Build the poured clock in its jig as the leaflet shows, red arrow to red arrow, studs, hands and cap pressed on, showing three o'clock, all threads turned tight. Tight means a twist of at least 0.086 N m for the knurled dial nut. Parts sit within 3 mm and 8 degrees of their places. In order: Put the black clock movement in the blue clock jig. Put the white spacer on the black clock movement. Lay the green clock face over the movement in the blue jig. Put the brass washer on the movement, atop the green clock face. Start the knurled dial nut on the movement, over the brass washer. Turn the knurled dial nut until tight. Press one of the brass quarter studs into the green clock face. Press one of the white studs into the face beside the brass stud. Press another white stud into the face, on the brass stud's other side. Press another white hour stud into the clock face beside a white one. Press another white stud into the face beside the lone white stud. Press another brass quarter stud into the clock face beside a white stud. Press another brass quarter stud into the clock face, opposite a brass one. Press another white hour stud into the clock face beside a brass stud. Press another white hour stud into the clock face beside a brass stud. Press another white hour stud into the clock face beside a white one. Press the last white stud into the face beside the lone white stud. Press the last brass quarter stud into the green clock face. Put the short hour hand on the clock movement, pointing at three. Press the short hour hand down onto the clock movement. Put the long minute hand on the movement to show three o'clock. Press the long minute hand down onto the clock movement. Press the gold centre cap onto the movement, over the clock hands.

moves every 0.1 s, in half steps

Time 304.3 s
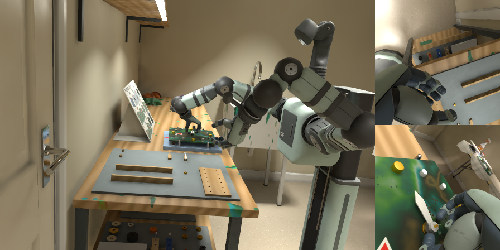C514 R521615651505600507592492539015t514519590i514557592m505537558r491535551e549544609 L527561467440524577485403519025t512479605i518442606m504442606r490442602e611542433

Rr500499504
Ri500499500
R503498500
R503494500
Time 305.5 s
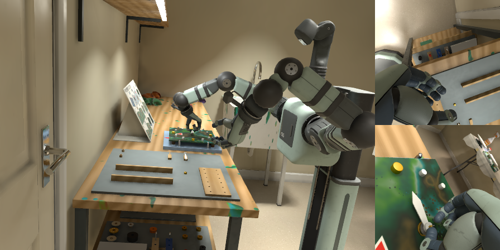C514 R520613651500600500592500540004t515527590i515550592m505537562r491534555e551538613 L527561467440524577485403519025t512479605i518442606m504442606r490442602e611542433

R501504501t500502500i500499500
R504508501t500503500
R504510501t500501499i500497499
R504512501t500501500i500499500
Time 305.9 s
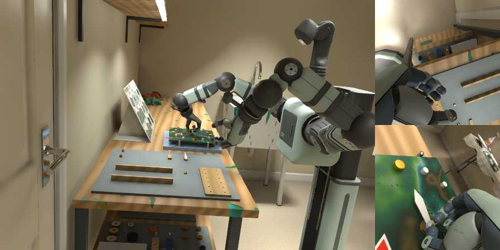C514 R520614651500600500592500540000t515529590i515548591m505537562r491534555e551539614 L527561467440524577485403519025t512479605i518442606m504442606r490442602e611542433

R504512501i500499500
Rt500504499i500497499m500500499r500500499
R501510501t501507497i501494497m500500497r500500497
Rt501508497i501493497
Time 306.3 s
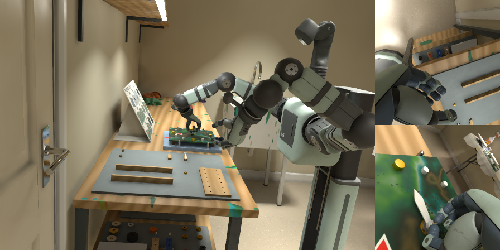C514 R520614651499600501592500539000t515531589i516545589m505537560r491534554e551539614 L527561466440524577485403519025t512479605i518442606m504442606r490442602e611542433

Rm500500497
R503510503t501504499i501497500m500500497r500500498
R503514503t500503500i500498500r500500498
R504518501t500502500m500500497r500500498
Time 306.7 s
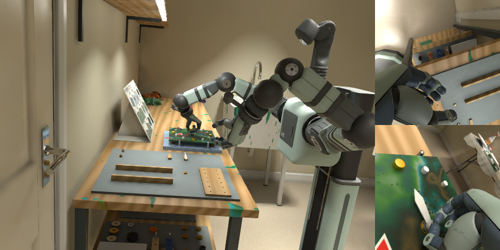C514 R520615651499600501592500539000t515532588i516545589m505537556r491534551e551539614 L527561466440524577485403519025t512479605i518442606m504442606r490442602e611542433

R503522503t500501501i500499501r500500498
Rm500500498r500501498
Rt500503501i500498501
R503514503t500504500i500497500m500501499r500501498
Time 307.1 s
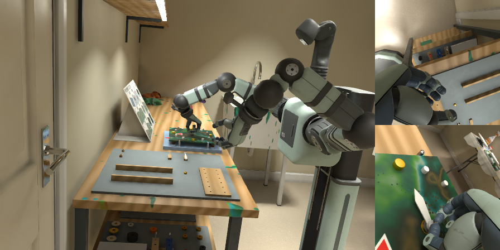C514 R520615651499600501592501539000t515532588i516544588m505537554r491535549e551540614 L527561466440524577485403519025t512479605i518442606m504442606r490442602e611542433

R501500501t500505500m500501499
R500488503t500502500i500498500
R503476503t500500499i500500499m500499501r500500501
R504474501t501499499m500499501
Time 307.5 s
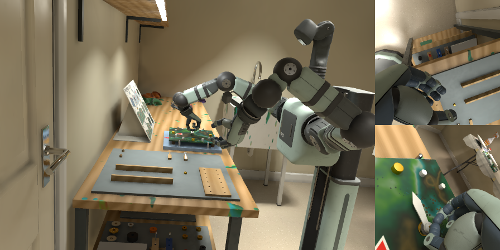C514 R520611651500600500592500539000t514533588i516544589m505537554r491535548e551538613 L527561467440524577485403519025t512479605i518442606m504442606r490442602e611542433

Rt500497499i500503499r500499502
Rt500492502i499508502m500501503r500499504
Rt499491502i498510503m500500504r500499505
Rt500493502i499508502m500500505r500500504
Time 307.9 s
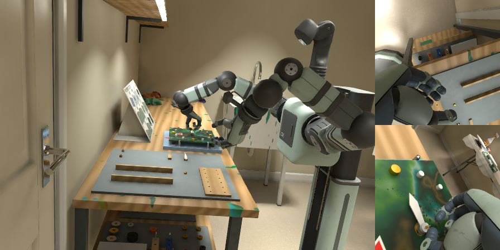C514 R520611651500600500592500540007t514525589i515553591m505537557r491534553e552537612 L527561467440524577485403519025t512479605i518442606m504442606r490442602e611542433

Rt500496501i499505501m500500504r500500503
Rt500504501i500496501m500499504
R501502501t500504501i500496501
R500504503t500504500i500495500
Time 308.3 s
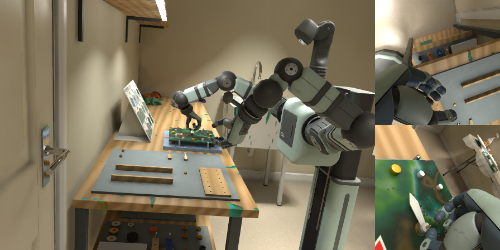C514 R520611651500600500592500540005t514526591i515552592m505536562r491534555e552538612 L527561467440524577485403519025t512479605i518442606m504442606r490442602e611542433

R501506501t500503500i500496500
R504506501
R504506501i500498500
R503506503t500502500
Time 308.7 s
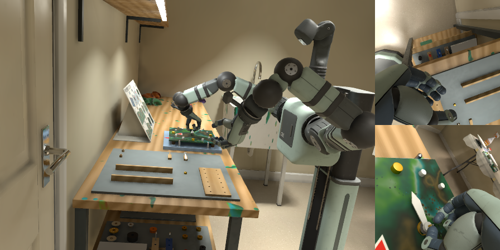C514 R520612651500600500592500540001t514529591i515549592m505536562r491534555e551538613 L527561467440524577485403519025t512479605i518442606m504442606r490442602e611542433

R501506501t501502498i501496498
R501506501t500500499i500499500
R504508501t500501500i500501500
R504510501
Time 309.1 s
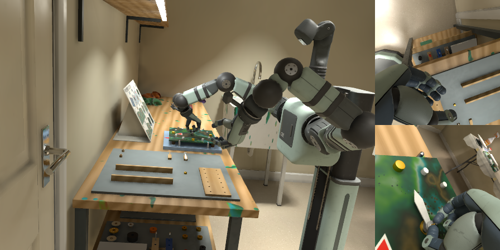C514 R520614651500600500592500540000t515530590i516548591m505536562r491534555e551539613 L527561467440524577485403519025t512479605i518442606m504442606r490442602e611542433

R504512501i500501500
R504510501
R504510501
Rt500501500i500499500
Rt500504498i500496499m500500498r500500498
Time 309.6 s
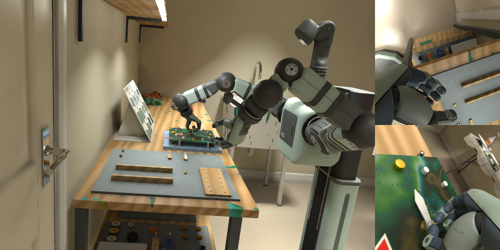C514 R520614651499600501592500539000t515531589i516547590m505536562r491534555e551539614 L527561467440524577485403519025t512479605i518442606m504442606r490442602e611542433

Rt501508497i501493497m500500497
R503510503t501508497r500500498
R503514503m500500497r500500498
R504520501t501505499i501497500r500500498
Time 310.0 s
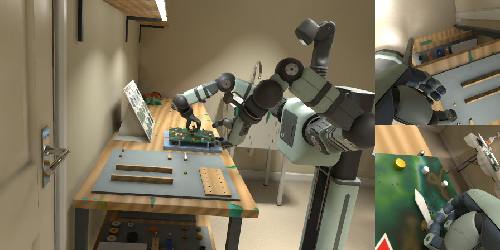C514 R520615651499600501592500539000t515533588i516545589m506536558r491534552e551540614 L527561466440524577485403519025t512479605i518442606m504442606r490442602e611542433

R504524501t501503499i500498500m500500497r500500498
R504526501r500500498
R503526503t500505499i500496500m500500497r500501498
R503516503t501508499i501494499r500501498
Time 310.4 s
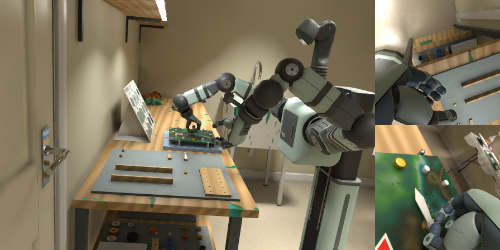C514 R520615651499600501592501539000t515532586i516545587m506536555r491535550e551540614 L527561466440524577485403519025t512479605i518442606m504442606r490442602e611542433

R502498504t502513496i502490497m500501498r500501498
R500484503t501506498i501495498m500501500r500500499
R503476503t500499498i500500498m500500501r500499501
R503474503t500498498i500500497
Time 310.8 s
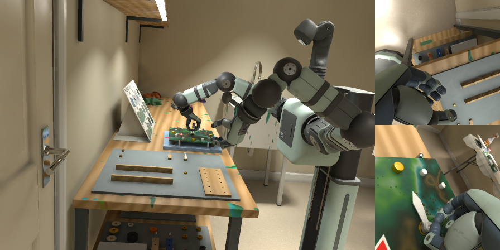C514 R520612651500600500592500539000t515533587i516545588m506537555r491534549e551539613 L527561467441524577485403519025t512479605i518442606m504442606r490442602e611542433

R503482500t500497499i500502499
R503494500t500493502i499507502m500499503r500500503
Rt500491503i499509503m500498503r500500504
R503502503i499508503m500500505r500500504
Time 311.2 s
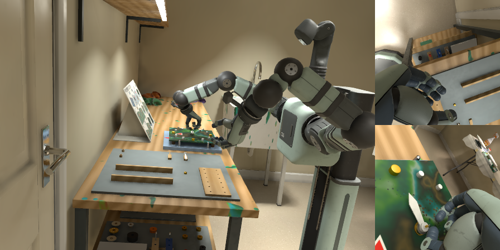C514 R520610651500600500592500540005t515526589i515552590m506535558r491534553e552538612 L527561467440524577485403519025t512479605i518442606m504442606r490442602e611542433

Rt500495502i499505502m500501505r500500503
R503490497500490500500i499503501
R502474491500472500500
R501468484500452500500r500500501
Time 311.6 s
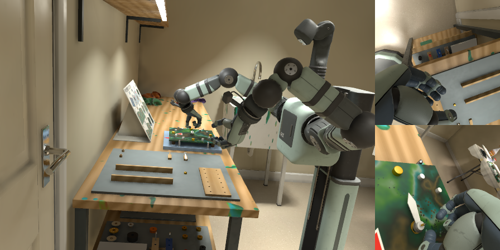C514 R520607649500600500585500553011t515522590i514556591m506536562r491534555e553534611 L527561467440524577485403519025t512479605i518442606m504442606r490442602e611542433

R500474479500438500500
R499484475500430500500
R499490475500428500500e539442490
R499492475500428500500
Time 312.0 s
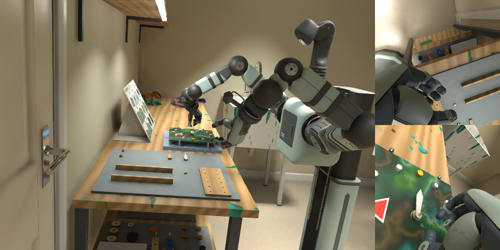C514 R519604644500600500546500589011t515522590i514557591m506536562r491534555e562519610 L527561467440524577485403519025t512479605i518442606m504442606r490442602e611542433

R499494475500428500500
R497496473501428501500
R497498476501428501500
R497498476500428500500
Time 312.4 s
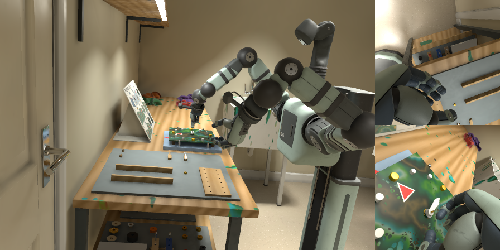C514 R518603638500600500492500600011t515522590i514557591m506536562r491534555e570510610 L527561467440524577485403519025t512479605i518442606m504442606r490442602e611542433

R497498476500428500500
R497500476500428500500
R499500475500428500500
R499500475500428500500
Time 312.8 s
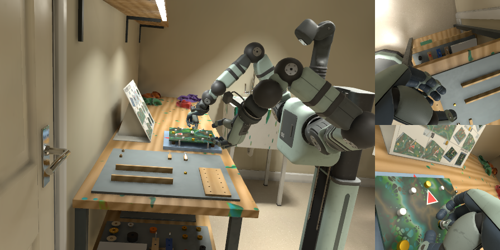C514 R518603631500600501441500580011t515522590i514557591m506536562r491534555e578504613 L527561467440524577485403519025t512479605i518442606m504442606r490442602e611542433

R497500476499428501500
R497500476500428500500
R497498476500428500500
R498498479500430500500
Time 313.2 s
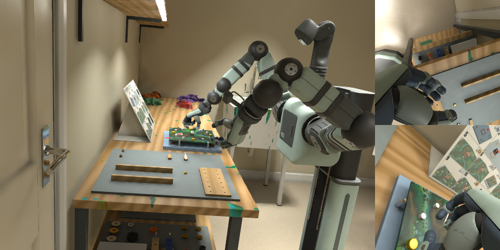C514 R516603625500600500407500538011t515522590i514557591m506536562r491534555e585501624 L527561467440524577485403519025t512479605i518442606m504442606r490442602e611542433

R499500480500438500500
R501500487500456500500
R500498494500478500500
hold
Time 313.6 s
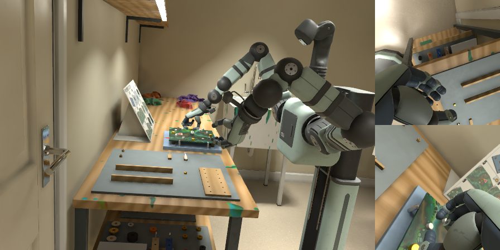C514 R516603623500600500401500511011t515522590i514557591m506536562r491534555e588502633 L527561467440524577485403519025t512479605i518442606m504442606r490442602e611542433

hold
hold
R499500480500488500500
R496500456500476500500
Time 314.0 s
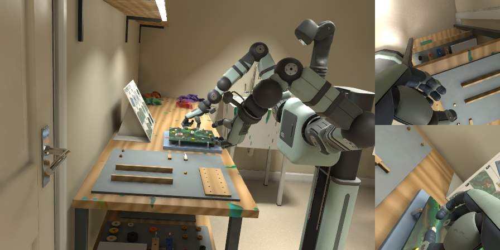C514 R516603620500600500400500505011t515522590i514557591m506536562r491534555e587503633 L527561467440524577485403519025t512479605i518442606m504442606r490442602e611542433

R494500444500470500500
R493500439500466500500
R491502438500466500500
R493508439500466500500
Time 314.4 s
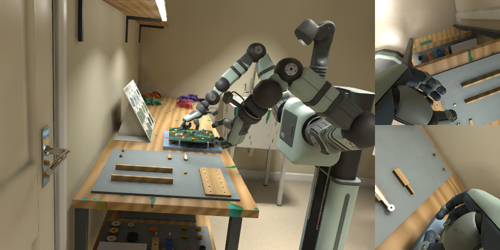C514 R514603608500600500401500483011t515522590i514557591m506536562r491534555e584504630 L527561467440524577485403519025t512479605i518442606m504442606r490442602e611542433

R493520442499468501500
R493532448499472501500
R495546463499478499500
R498552479499486499500
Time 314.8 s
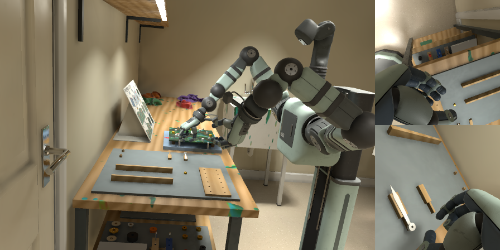C514 R512612596501600500408501461011t515522590i514557591m506536562r491534555e576508628 L527561467440524577485403519025t512479605i518442606m504442606r490442602e611542433

R501554490499494501500
R503548497
R501528501
R501508501500500500500
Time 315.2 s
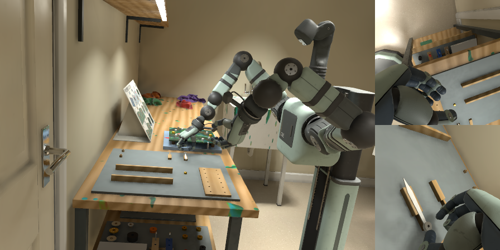C514 R512620595500600500408500460011t515522590i514557591m506536562r491534555e570514628 L527561467440524577485403519025t512479605i518442606m504442606r490442602e611542433

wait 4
R500498503
hold
R500498503
hold
hold
hold
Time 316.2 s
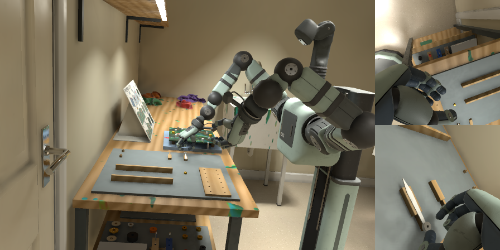C514 R512620595500600500408500460011t515522590i514557591m506536562r491534555e569514628 L527561467440524577485403519025t512479605i518442606m504442606r490442602e611542433

R500508500
R499518499t500501500i500499500
R499520501t500505500i501495500
R500518503
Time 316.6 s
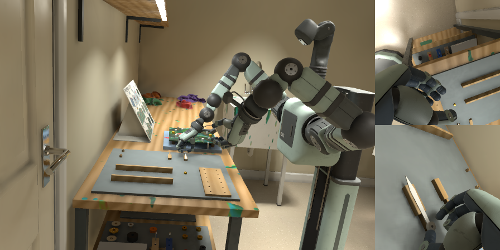C514 R511623595500600500408500460009t515524590i515555591m506536562r491534555e567516627 L527561467440524577485403519025t512479605i518442606m504442606r490442602e611542433

Ri501495500
R501502501i500495500
Rt500501500i500495500
Ri500497500
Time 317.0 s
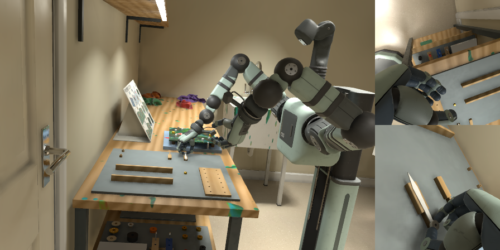C514 R511624595500600500408500460003t515527591i515549592m506536562r491534555e566517627 L527561467440524577485403519025t512479605i518442606m504442606r490442602e611542433

Rt500500499i500499499
Rt501503498i501497498m500500498r500500498
Rt501505497i501496497m500500497
Rr500500497
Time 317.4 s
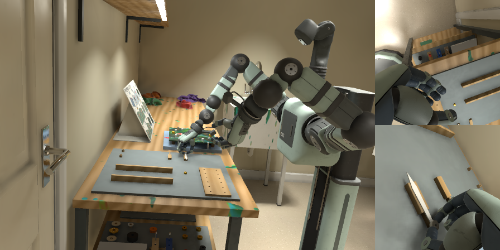C514 R511624595500600500408500460002t515528589i516548591m506536560r491534554e566517627 L527561467440524577485403519025t512479605i518442606m504442606r490442602e611542433

R503496503t500506498i501494498m500500497
R501486501r500500498
R501472501m500500497r500500498e514486505
R504448501500504500500i501494497r500500498e529470504
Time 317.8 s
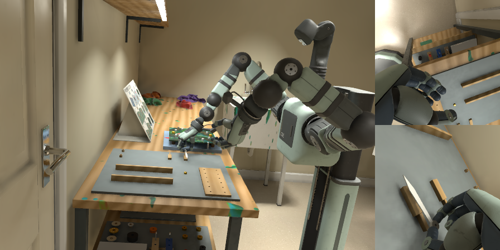C514 R511620595500600500408500460001t514528589i516548592m506536557r491534551e568515628 L527561467440524577485403519025t512479605i518442606m504442606r490442602e611542433

R505428507500512500500m500500497r500500498
R506424529500530500500
R510432558500550500500m500500498r500501498
R515458584500564500500
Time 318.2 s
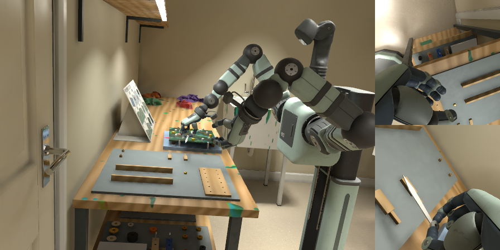C514 R512605603500600500401500488001t514528590i516548592m506537554r491535549e579505627 L527561467440524577485403519025t512479605i518442606m504442606r490442602e611542433

R518486602499574499500
R517498610500578500500t501506498m500501499r500501499
R515500611500580500500
R518500611500582500500
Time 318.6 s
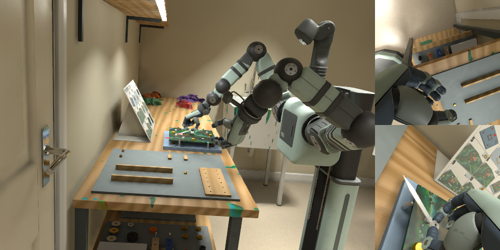C514 R516604627500600499411501546002t514528590i516548592m506537553r491536548e583502625 L527561467440524577485403519025t512479605i518442606m504442606r490442602e611542433

R520500609500584500500
R518500608500584500500
R516502601500580500500
R512516573501558501500
